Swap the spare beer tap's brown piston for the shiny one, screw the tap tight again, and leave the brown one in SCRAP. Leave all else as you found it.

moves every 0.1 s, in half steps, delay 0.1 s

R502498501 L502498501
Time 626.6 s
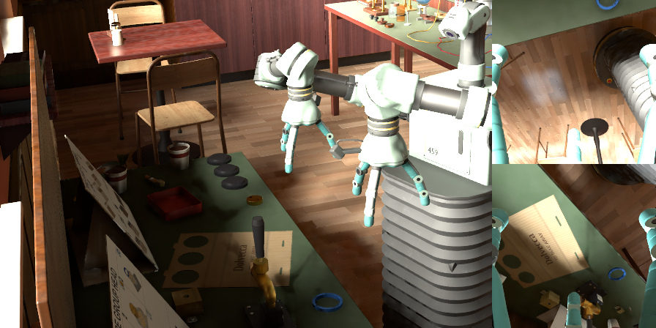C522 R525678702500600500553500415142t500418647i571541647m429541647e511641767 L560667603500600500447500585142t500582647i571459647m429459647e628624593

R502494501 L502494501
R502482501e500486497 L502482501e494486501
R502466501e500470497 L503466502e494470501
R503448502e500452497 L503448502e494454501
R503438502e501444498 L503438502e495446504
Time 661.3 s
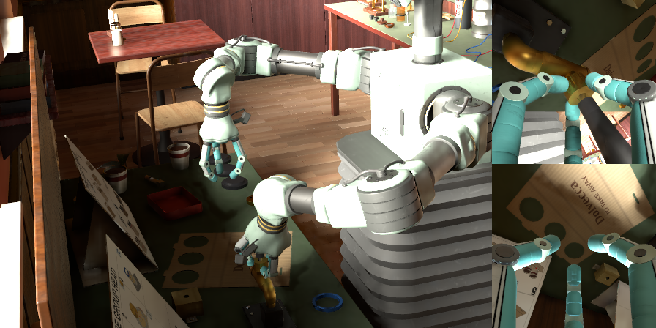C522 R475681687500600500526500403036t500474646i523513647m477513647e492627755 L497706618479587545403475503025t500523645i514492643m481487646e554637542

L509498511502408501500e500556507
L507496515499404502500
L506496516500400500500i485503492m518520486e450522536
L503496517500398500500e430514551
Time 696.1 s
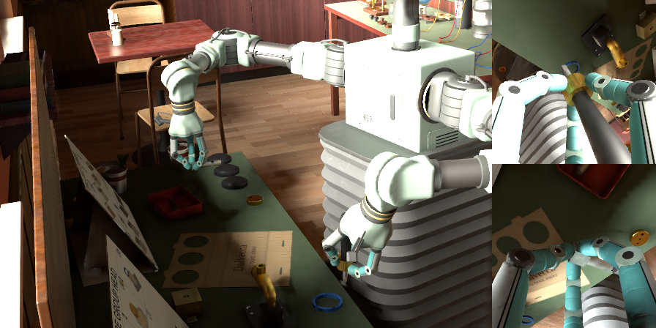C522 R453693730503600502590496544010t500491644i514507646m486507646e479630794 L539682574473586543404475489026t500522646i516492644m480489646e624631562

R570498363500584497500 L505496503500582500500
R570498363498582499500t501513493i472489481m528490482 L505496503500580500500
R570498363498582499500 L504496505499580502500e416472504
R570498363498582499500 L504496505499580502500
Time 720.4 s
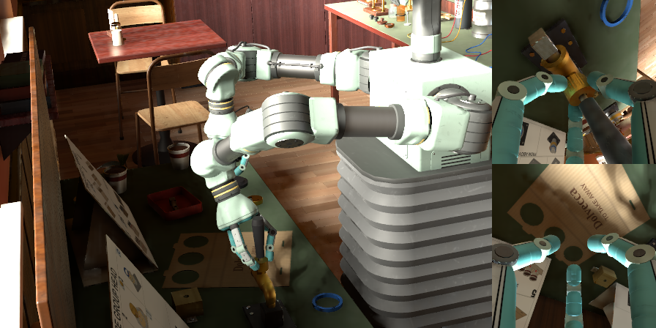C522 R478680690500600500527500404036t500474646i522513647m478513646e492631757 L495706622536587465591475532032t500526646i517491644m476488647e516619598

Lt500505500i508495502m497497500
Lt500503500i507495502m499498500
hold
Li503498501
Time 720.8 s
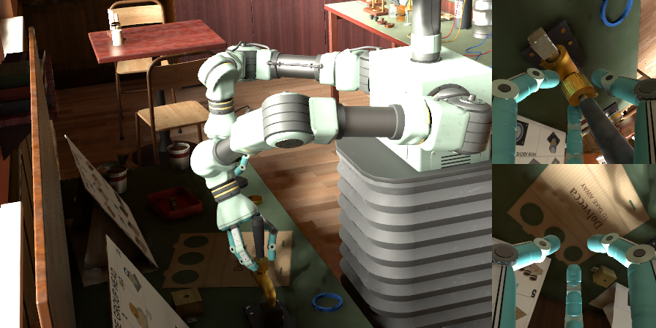C522 R478680689500600500527500404036t500474646i522513647m478513646e492631757 L495706622536587465591475532044t500531646i525486646m473485646e516619598

L502496497500486500500
L501492496500466500500
L499492492500436500500
L498496489500408500500
L499500484500388500500
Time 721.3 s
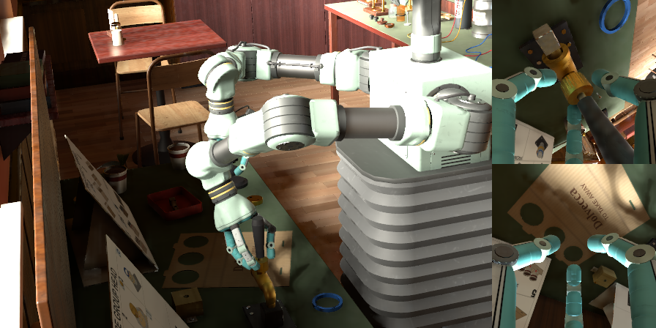C522 R478680690500600500527500404036t500474646i522513647m478513646e492631757 L495705622543587475581475553045t500531646i526485646m473485646e517622594

L502502484500380500500
L504500483502378501500
L506498485502378501500
L509496487500378500500
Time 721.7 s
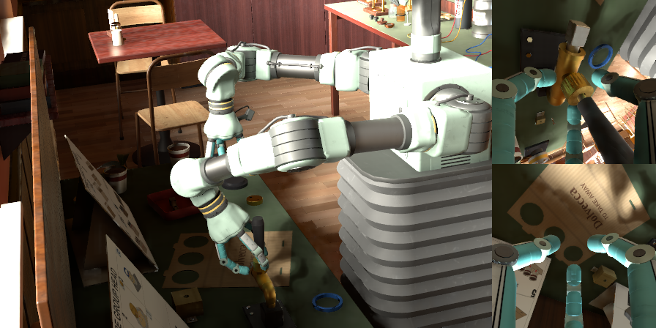C522 R478680689500600500527500404036t500474646i522513647m478513646e492631757 L495706620549587510525475593045t500531646i526485646m473485646e523628577

L511496488500378500500e573524387
L514490490500378500500
L513482492500380500500
L513478495501386498500e583494414
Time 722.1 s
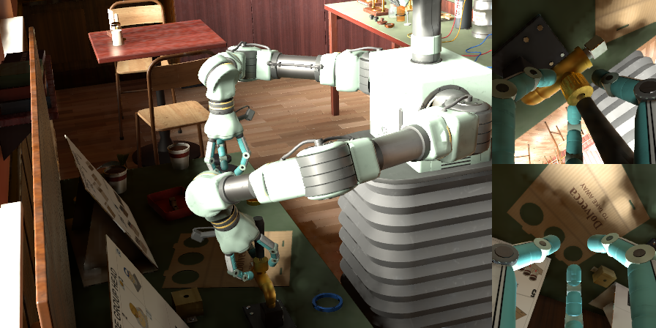C522 R478680689500600500527500404036t500474646i522513647m478513646e492632757 L495706619532587538464475590045t500531646i526485646m473485646e533631561

L514484498501394498500
L513490499501402498500
L512496501500410500500
L510498503500416500500
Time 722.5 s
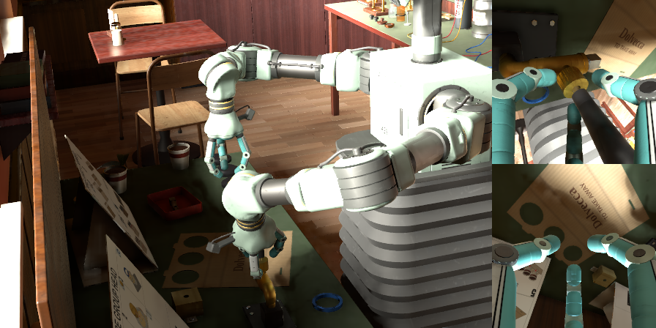C522 R478679689500600500527500404036t500474646i522513647m478513646e492631757 L496703619503587550416475548045t500531646i526485646m473485646e547629547

L511498505500420500500e529502479
L511498505501422498500e526524481
L510498507501420498500e516540487
L509502504500418500500
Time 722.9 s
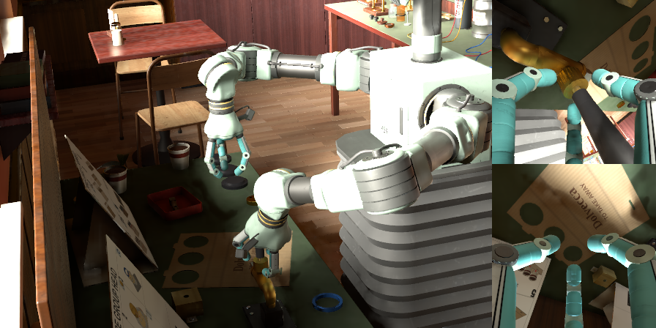C522 R478679689500600500527500404036t500474646i522513647m478513646e492631757 L497703619479587545403475503045t500531646i526485646m473485646e554629542

L509506509500414500500
L506510509500408503500
L506514512502400501500e447536536
L504508512502390501500
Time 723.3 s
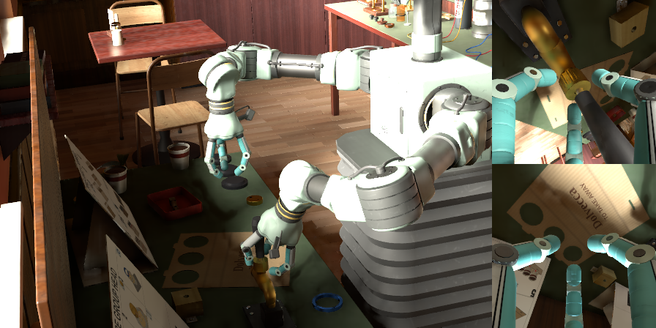C522 R478680689500600500527500404036t500474646i522513647m478513646e492631757 L498705619457587526418475448045t500531646i526485646m473485646e551638544

L502504514500384500500e398508585
L498496516500378500500e382478615
L497496515499376502500e384470629
L496498512499376502500e402480624
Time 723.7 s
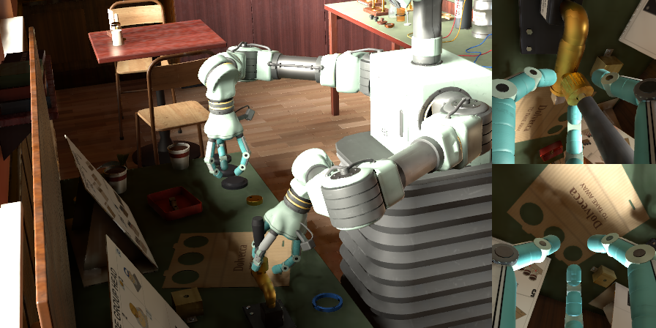C522 R478679689500600500527500404036t500474646i522513647m478513646e492631757 L498706621451587493471476407045t500531646i526485646m473485646e533636561

L496496509498376499500
L494490508500378500500
L494490508500384500500
L497496505500408500500
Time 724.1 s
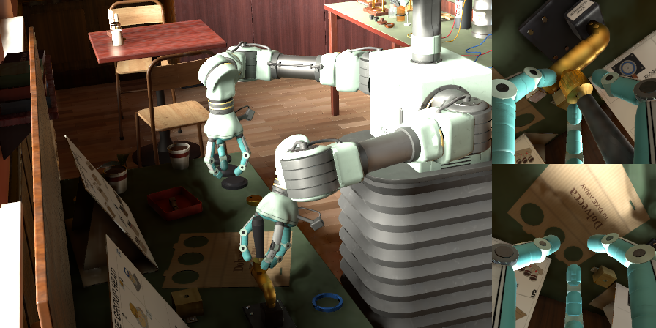C522 R478680690500600500527500404036t500474646i522513647m478513646e492632757 L497705622469587461542476413045t500531646i526485646m473485646e521637579

L498502503500436500500
L501504498500468500500
hold
L502498497500498500500
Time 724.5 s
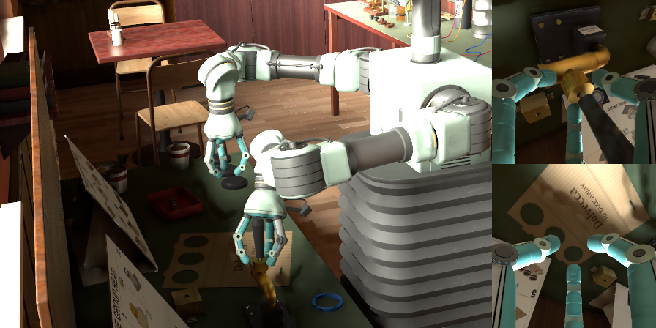C522 R478680689500600500527500404036t500474646i522513647m478513646e492631757 L497706623486587452571475434045t500531646i526485646m473485646e519639584

hold
hold
Lt500496500i497502500m504502500
hold
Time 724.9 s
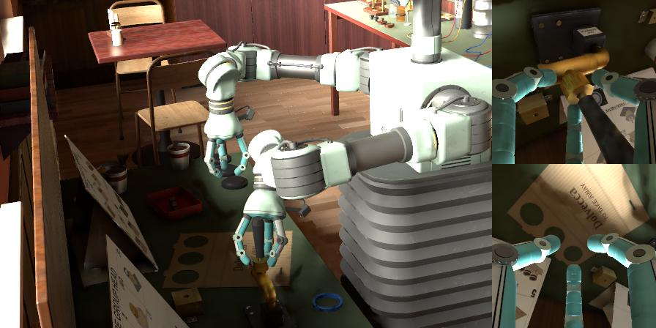C522 R478680689500600500527500404036t500474646i522513647m478513646e492631757 L497706622486587452571475435045t500531646i526485646m473485646e519639584

Lt500496500i497502500m504502500
Lt500496500i497502500m504502500
Lt500501500i497502500m504502500
L503498500500504500500i497502500
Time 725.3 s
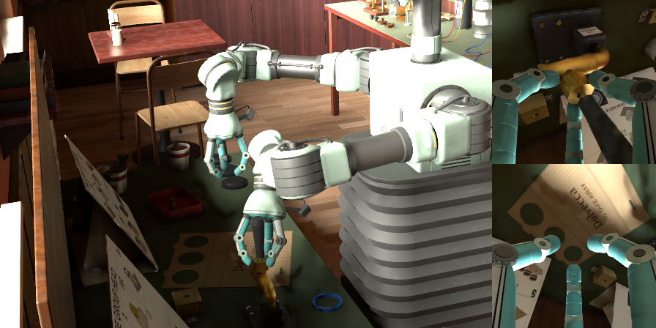C522 R478680689500600500527500404036t500474646i522513647m478513646e492632757 L497706622486587452571475434036t500526647i523487646m478488646e519639584

L503498500500518500500t500490496i489506495m511506495
L507498497500536500500t500483494i482510491m518511490
L508498496500562500500t500484494i485508492
L511498495500584500500t500482493i486508492m518512489
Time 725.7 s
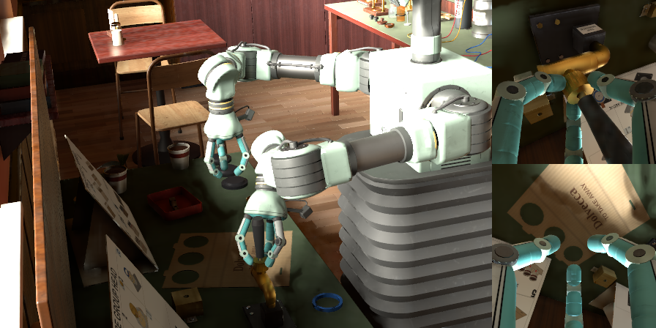C522 R478680689500600500527500404036t500474646i522513647m478513646e492632757 L497706622482587453565475428027t500525646i516491644m482488645e520638583

L510496493500596500500t500481492i484508491m520515488
L509496491500600500500t500480490i482509489m521516486
L507496490500600500500t500482491i483508490m518516488
L507498490500600500500t500484493i485507492m515515490
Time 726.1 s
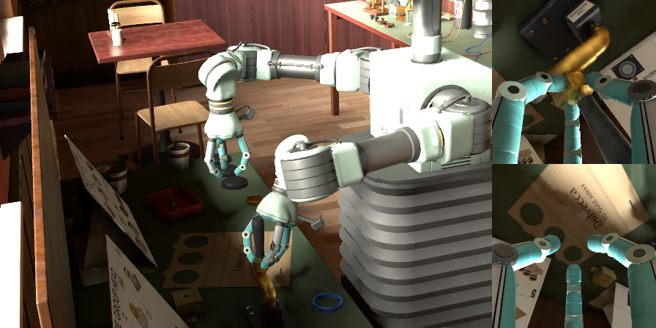C522 R478680689500600500527500404036t500474646i522513647m478513646e492632757 L498706622461587469519475405026t500524646i516492644m483487645e525636572

L505498489500600500500t500482492i483508490m517517488e578498401
L504498488500600500500t500480490i481509488m520518486e587496402
L501496488500600500500t500483492i484507491m516517489e588490410
Re500498497 L499496487500600500500t500481491i482509489m519519487e587488422
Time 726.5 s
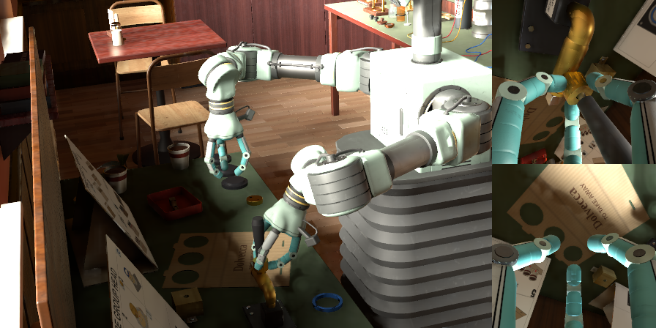C522 R478680689500600500527500404036t500474646i522513647m478513646e492632757 L498706620450587502453475415025t500523645i515491644m483487645e541635552

Re500496497 L498498489500600500500t500479490i480510487m521520485e574480440
L497498490500598500500e556472459
L494496491500592500500i481510488m521520485e533464477
L495496494501584498500t500480490i481509488m520519486e512460494
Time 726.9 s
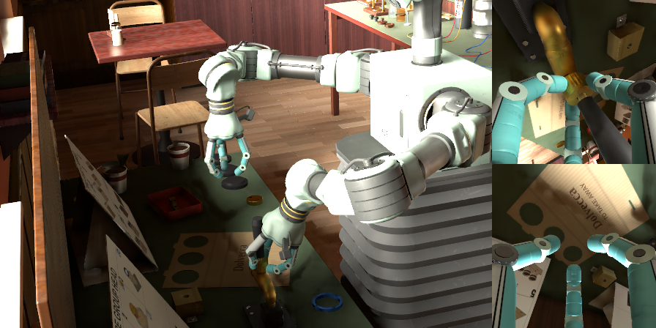C522 R478680689500600500527500404036t500474646i522513647m478513646e492631757 L498706619460587530413475457025t500523645i515492643m483488645e552631543

L493496495500578500500e490456510
L493496495502572501500i482508489m519520487e485468514
L492496497499568502500
L492496497499570502500e478520514
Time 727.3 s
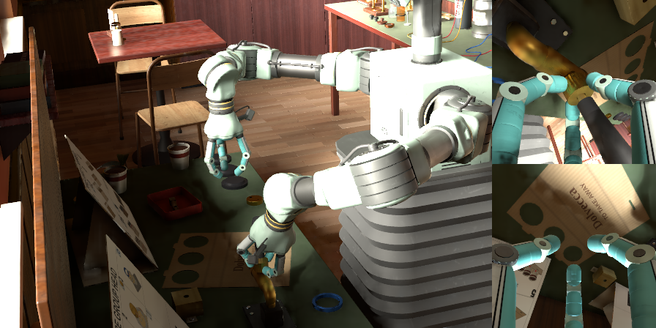C522 R478680689500600500527500404036t500474646i522513647m478513646e492631757 L497706619476587544403475496025t500523645i514491644m482488645e552625544

L491496499499576502500t500482491m519520486e471544516
L491496499500582500500e464544523
L490496500500590500500
L490496503500596500500t500482492i485509490
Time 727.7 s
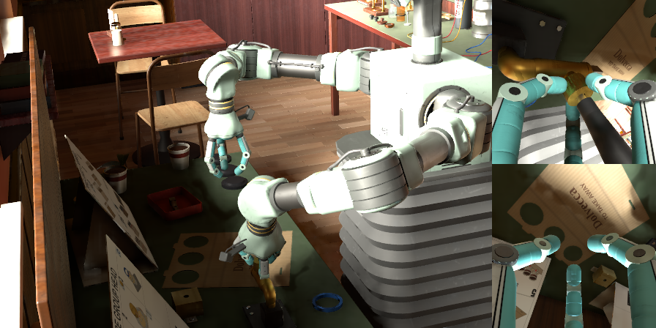C522 R478680689500600500527500404036t500474646i522513647m478513646e492631757 L496706618500587550414475544025t500523645i513491644m481488646e546631548

L491494506500600500500
L490496507500600500500
L491496509498600499500
L493496510497602500500
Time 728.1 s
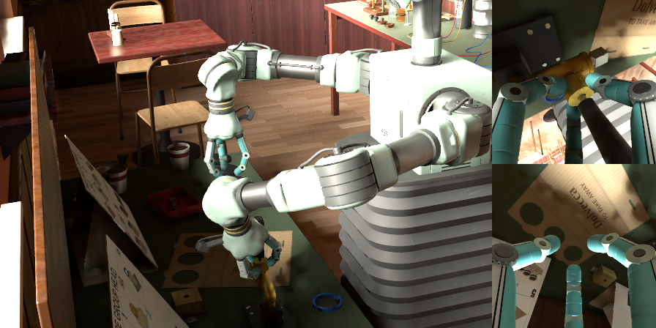C522 R478680689500600500527500404036t500474646i522513647m478513646e492631757 L495707619529586542454474585025t500523645i513491643m480488646e533631561

L495494511497602500500t500483492i487508491m519519487
L496494512499602502500
L498494513497600500500m519518487
L501494513497602500500
